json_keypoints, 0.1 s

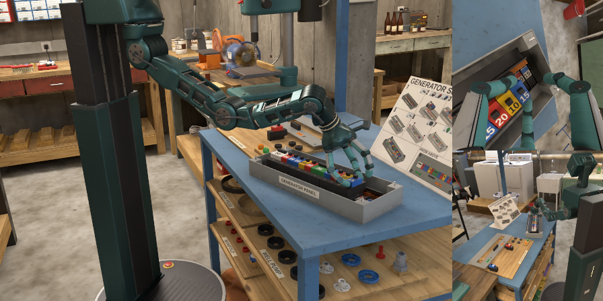R 748 -48 83, 51 -28 -81, -5 -95 30, 52, tips 0 -30 154, 35 20 153, -28 16 154. Base. Camera 920 -1188 576, -42 84 -34, 90 42 -6
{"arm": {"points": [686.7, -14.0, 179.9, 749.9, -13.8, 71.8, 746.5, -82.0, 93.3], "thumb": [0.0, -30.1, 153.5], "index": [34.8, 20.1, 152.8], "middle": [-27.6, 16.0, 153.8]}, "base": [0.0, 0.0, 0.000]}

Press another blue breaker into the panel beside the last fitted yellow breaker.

{"arm": {"points": [687.2, -13.8, 182.0, 749.5, -21.1, 75.8, 746.8, -74.8, 93.0], "thumb": [0.0, -27.7, 153.2], "index": [34.9, 19.4, 152.8], "middle": [-14.9, 9.1, 150.7]}, "base": [0.1, 0.0, 0.000]}
